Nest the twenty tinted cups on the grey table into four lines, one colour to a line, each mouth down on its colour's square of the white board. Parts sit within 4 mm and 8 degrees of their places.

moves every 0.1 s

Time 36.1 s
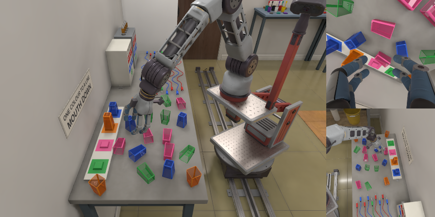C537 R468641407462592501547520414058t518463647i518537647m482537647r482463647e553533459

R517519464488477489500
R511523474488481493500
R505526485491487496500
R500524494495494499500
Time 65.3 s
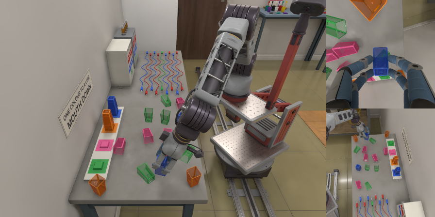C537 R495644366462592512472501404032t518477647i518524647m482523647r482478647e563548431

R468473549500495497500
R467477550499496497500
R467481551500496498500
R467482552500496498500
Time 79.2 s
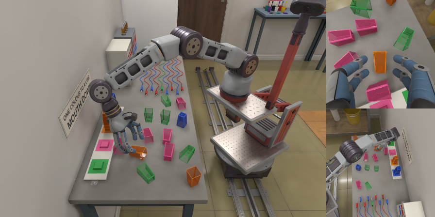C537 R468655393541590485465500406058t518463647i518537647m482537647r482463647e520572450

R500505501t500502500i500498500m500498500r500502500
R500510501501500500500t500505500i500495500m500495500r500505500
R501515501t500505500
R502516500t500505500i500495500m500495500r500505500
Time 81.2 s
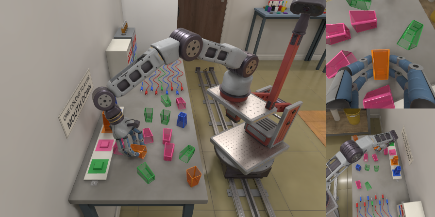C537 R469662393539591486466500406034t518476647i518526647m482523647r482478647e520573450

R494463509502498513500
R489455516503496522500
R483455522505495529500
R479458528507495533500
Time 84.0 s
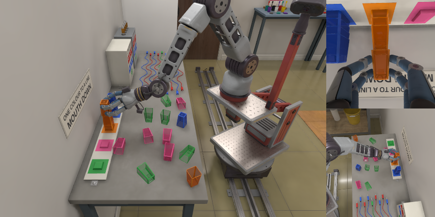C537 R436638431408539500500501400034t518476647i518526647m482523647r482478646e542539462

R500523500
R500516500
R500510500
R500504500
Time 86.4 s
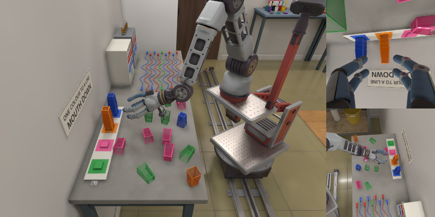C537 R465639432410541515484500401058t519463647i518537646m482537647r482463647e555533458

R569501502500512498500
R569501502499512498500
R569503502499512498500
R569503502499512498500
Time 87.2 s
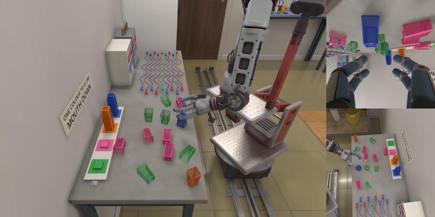C537 R518642434420546540455499411058t519463647i518537646m482537647r482463647e582528448

R529513503500508498500
R514513503500505499500
R504510501
R501503500500501500500
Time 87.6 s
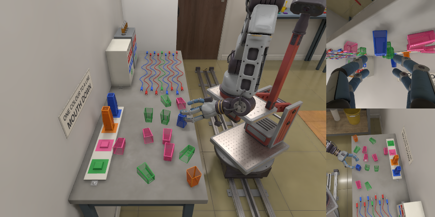C537 R526647436424547546448500414058t519463647i518537646m482537647r482463647e585530443

hold
R500500500
R500501500t500503500i500498500m500498500r500502500
R498506501t500505500i500495500m500495500r500505500
R496512502t500505500
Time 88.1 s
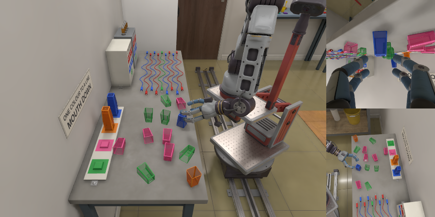C537 R526648436424547546448500415054t519465647i518535646m482535647r482465647e584531442

R494518503t500506500i500495500m500494500r500505500
R493522504t500506500i500495500m500494500r500505500
R493522504t500506500i500495500m500494500r500505500
R494519504t500506500i500495500m500494500r500505500
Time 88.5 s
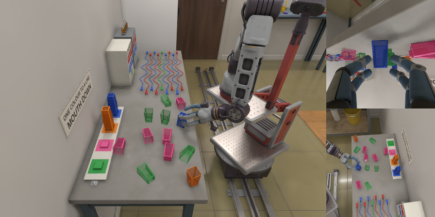C537 R524655437425547546448500415043t519471647i518530647m482529647r482470647e580537436

R495513503t500506500i500495500m500494500r500505500
R497508502t500506500i500495500m500494500r500505500
R499504501t500501500i500500501m500494500r500505500
Ri500501500m500499499r500505500
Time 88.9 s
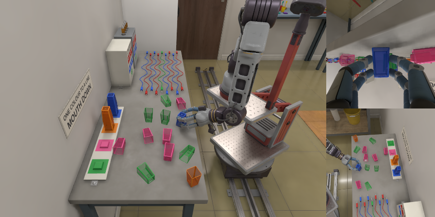C537 R522660438424547546448500415035t519476648i518527647m482524648r482476647e578540433

Rt500501499r500505500
R500500500t500506498i500494498m500493498r500504499
Rt500508498i500490498m500489498r500506498
Ri500490498m500488497
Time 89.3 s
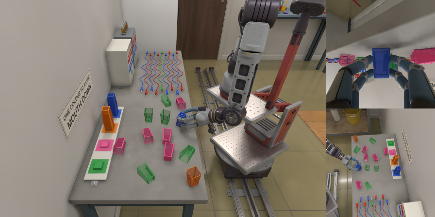C537 R522660438425547546448500415034t519477647i518527647m482524647r482478647e578540433

Rm500490497
Ri500492498
R500498500m500491498r500507498
R500492500
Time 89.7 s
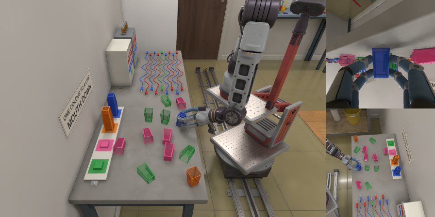C537 R522660438425547546448500415034t519477647i518526647m482523647r482478647e578539433

R499483501500499500500
R495471502500498500500
R487462504500497500500
R474457507500494500500
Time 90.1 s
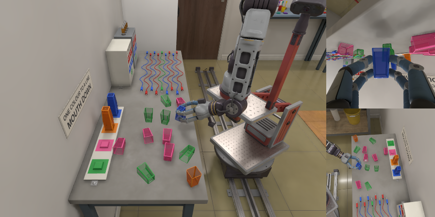C537 R520649439423547544450500413034t519477647i518526647m482523647r482478647e580531444

R461456510501492500500
R452460513501490500500
R447466513500490501500
R444471514500489501500
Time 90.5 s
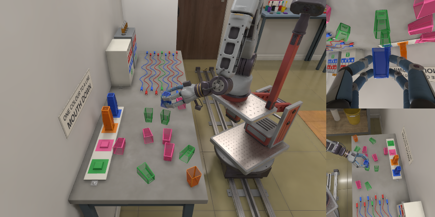C537 R500632444419547534462501408034t519477647i518526647m482523647r482478647e578521463

R442476515500489501500
R441480516500489500500
R439483515500489500500
R438486515500489501500
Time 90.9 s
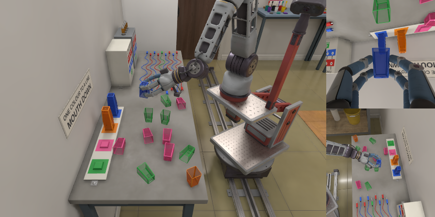C537 R475623450414547521477501403034t519477647i518526647m482523647r482478647e573519475

R437490515500488501500
R437494515500488501500
R439498515500488500500
R446505513500489500500
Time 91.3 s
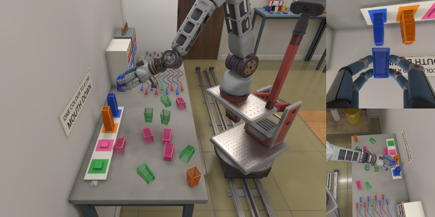C537 R452620456412546508491501400034t519477647i518526647m482523647r482478647e562521481

R457510511500490500500
R473515507500493500500
R487515503
R495510500
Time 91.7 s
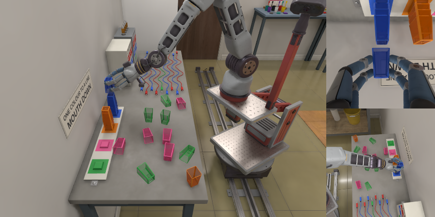C537 R437624460412547498503501400034t519477647i518526647m482523647r482478647e552526483

R498504500500499500500
R500501500
hold
R501501499
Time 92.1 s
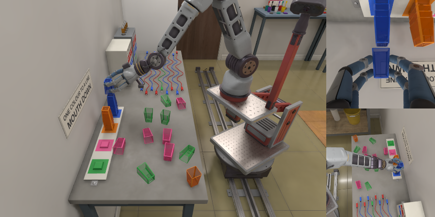C537 R436626460412547497504501400034t519477647i518526647m482523647r482478647e551526483

R501505498
R501512497500501499500
R501520498
R501525499
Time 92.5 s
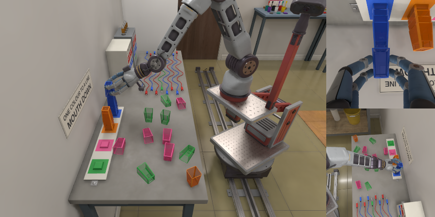C537 R437630459412547498503501400034t519477647i518526647m482523647r482478647e549528481

R500526500
R500523500
R500516500
R500509500
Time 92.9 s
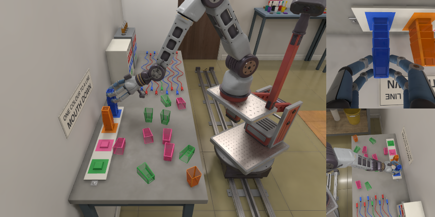C537 R437639459412548498503501400034t519477647i518526647m482523647r482478647e543532479

hold
R500501500
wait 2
R500501500t500505499i500495499m500494499r500505498
Rt500501500i500498500m500498500r500502500
Rt500499500i500501500m500501500r500499500
hold
Rt500499500i500501500m500501500r500499500
R499501500t500499500i500501500m500501500r500499500
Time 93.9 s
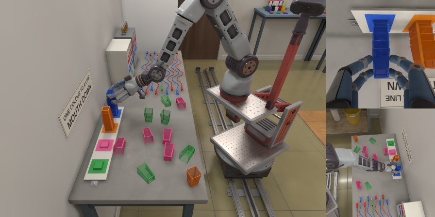C537 R437641459412547498503501400037t519475647i518528647m482525647r482476647e542533479

Rt500496500i500504500m500503500r500497500
Rt500493500i500507500m500507500r500493500
Rt500491499i500509499m500510499r500490499
R501498500t500491499i500509499m500510499r500489499
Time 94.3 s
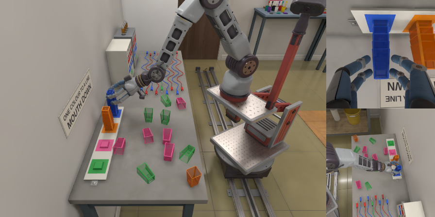C537 R436641459412548498503501400047t519470647i518532647m482529647r482472647e542533479

R503494500i500506500r500492500
R509489500500501500500i500502500r500496500
R517486498499502500500i500499500
R528486495499504499500i500498500
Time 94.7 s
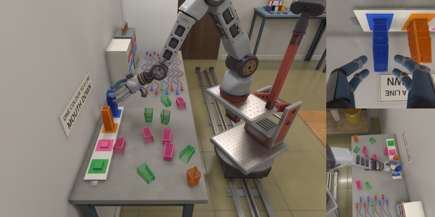C537 R439638459412547498502501400061t519462646i518539646m482537647r482463647e546530479

R539491491500506498500
R549496487500508498500
R554500484499509498500
R556501484499509498500
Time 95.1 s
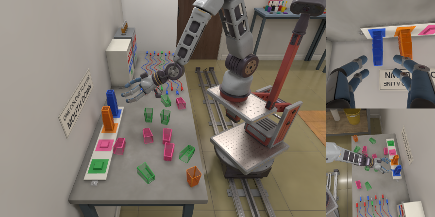C537 R460635454413550507492500400059t519462646i518537646m482537647r482463646e559524475

R556503484500509497500
R556505484500509497500
R555507483499509497500
R554509483499509498500
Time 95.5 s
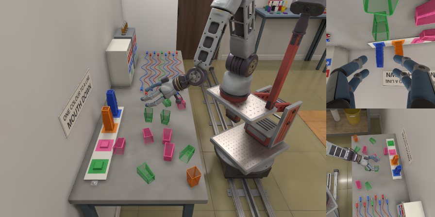C537 R483636447417553518479500402059t519462646i518537646m482537647r482463646e570522469

R554511484499509498500
R549514485500509497500
R541517488500508497500
R526519491500506498500
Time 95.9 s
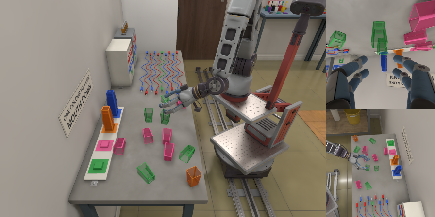C537 R502641442421555527468500405059t519462646i518537646m482537647r482463646e577523460

R512518496499504499500
R503513499
R500506500
hold
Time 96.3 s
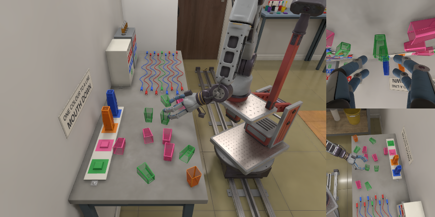C537 R507647440423556530464500407059t519462646i518537646m482537647r482463646e575526455

R500500500
hold
R499503500t500504500i500496500m500496500r500504500
R497509500501500500500t500505500i500495500m500495500r500505500
R495516501t500505500i500495500m500495500r500505500
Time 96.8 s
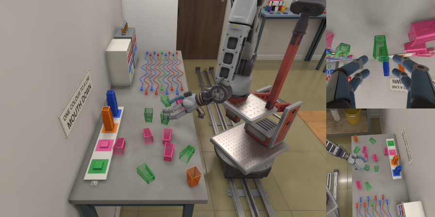C537 R507649440423556530464500407054t519465646i518535646m482535647r482465646e574527454

R493521502t500505500i500495500m500495500r500505500
R492523503t500505500i500495500m500495500r500505500
R492521503t500505500i500495500m500495500r500505500
R494516502t500505500i500495500m500495500r500505500
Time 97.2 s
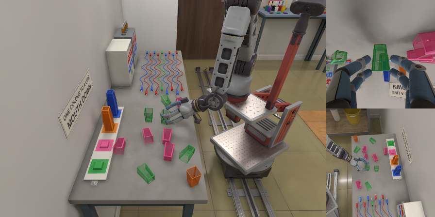C537 R504658442423556531464501407042t519471647i518529647m482529647r482471647e568533447

R496511501t500505500i500495500m500495500r500505500
R498506501t500505500i500495500m500495500r500505500
Rt500505500i500495500m500500499r500499500
Rt500501500i500499500m500498500r500502500
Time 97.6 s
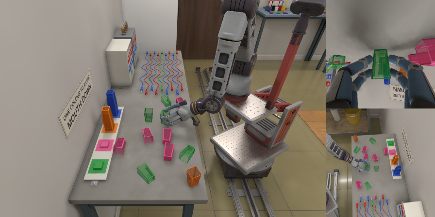C537 R503661442423556530464500407033t519476647i518525647m482527647r482473647e566535445

Rt500503499i500494498m500492498r500507498
Rt500504498i500493498m500491498r500508498
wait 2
R500500500500500499500
R500496500499500496500
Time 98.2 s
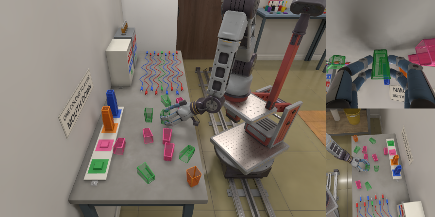C537 R503661442423556530464501407032t519476646i518524646m482526646r482474647e566535445

R499491500497500492500
R498489501494500486500
R498490502492500480500
R497491502491500477500
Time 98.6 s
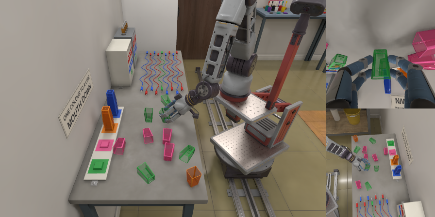C537 R502657443439575525464501407032t519476646i518524646m482526646r482474647e568527458

R497493501491500477500
R496495501491500478500
R497497501492499479500
R497498501492499479500
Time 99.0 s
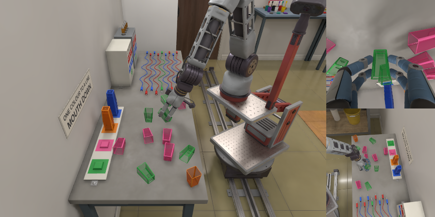C537 R502656443465593514464500407032t519476646i518524646m482526646r482474647e568522470

R497500501492499479500
R497501501492500478500
R497503501491500475500
R496504501489499472500
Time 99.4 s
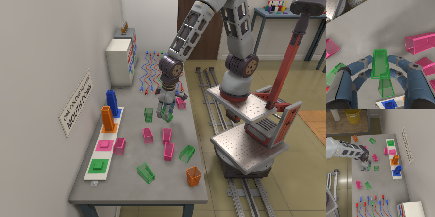C537 R501657443498600502464501407032t519476646i518524646m482526646r482474647e560524475

R496507501487499469500
R496510501486499467500
R496513501487499471500
R497515501490499478500
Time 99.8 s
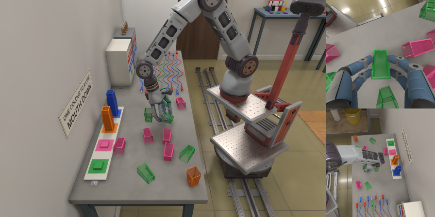C537 R501661443540590484465499406032t519476646i518524646m482526646r482474647e540535477

R499513500495500487500
R499510500
hold
R500502501
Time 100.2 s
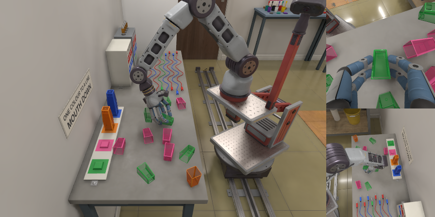C537 R500664443546587481464499407032t519476646i518524646m482526646r482474647e533541477

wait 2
Ri500495499m500494499r500506499
R500501500t500501500i500498500m500497500r500502500
Rt500499500i500501500m500501500r500499500
hold
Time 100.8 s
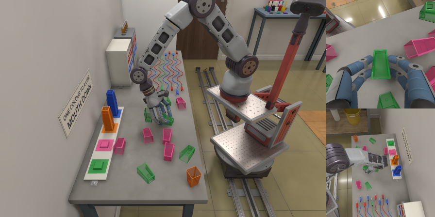C537 R501664443546587481464499407034t519475646i518525647m482527647r482473647e533541477

Rt500499500i500501500r500499500
Rt500499500i500501500m500501500r500499500
Rt500498500i500502500m500502500r500498500
Rt500494500i500507500m500506500r500494500
Rt500490500i500510500m500509500r500491500
R499498500t500491500i500509500m500508500r500492500
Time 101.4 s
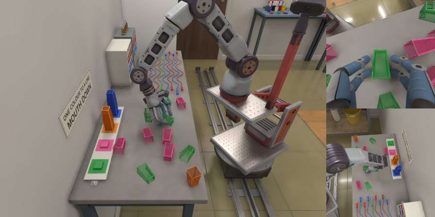C537 R501664443546587481464499407046t519469646i518531647m482532647r482468647e533541477

R498494500t500494500i500506500
R499488500501500504500
R500484500503500509500
R504482499506500517500
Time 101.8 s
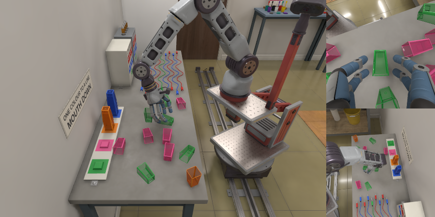C537 R500659443538591484464499407057t519463646i518537647m482537647r482463647e537537477

R507485498510500524500
R511487497512500530500
R511491496513500532500
R511492496512500530500
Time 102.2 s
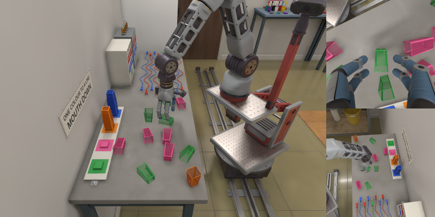C537 R503655443497600501465500406058t519463646i518537647m482537647r482463647e558524476

R509496496510500526500
R508498497508501523500
R507499497508501522500
R507499497508500520500
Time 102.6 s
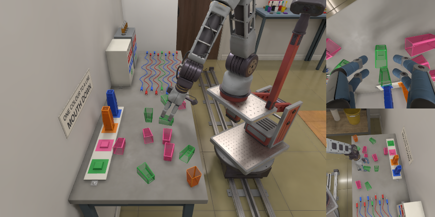C537 R505653441464592513465500406058t519463646i518537647m482537647r482463647e570520473

R505500498507500519500
R503501499506501516500
R502503499504501512500
R500503499503500507500
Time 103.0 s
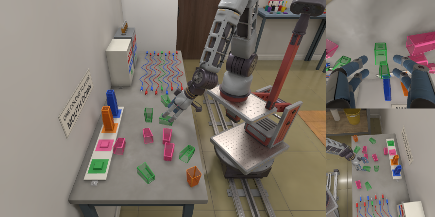C537 R507654441446582520465500406058t519463646i518537647m482537647r482463647e572522467

hold
R499500500500500501500
hold
hold
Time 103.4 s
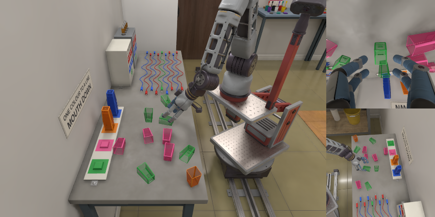C537 R506654441445581520465500406058t519463646i518537647m482537647r482463647e572522466

R500504500t500503500i500497500m500497500r500503500
R499508500500501501500t500505500i500495500m500495500r500505500
R497513501i500495500m500495500r500505500
R496516501t500505500i500495500m500495500r500505500
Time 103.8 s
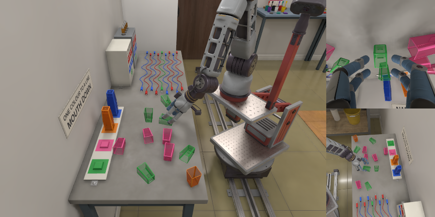C537 R505658441445581521464500407049t519468646i518532647m482533647r482467647e570524463

R496516502t500505500i500495500m500495500r500505500
R497514501t500505500i500495500m500495500r500505500
R498511501t500505500i500495500m500495500r500505500
R498507500t500505500i500495500m500495500r500506500
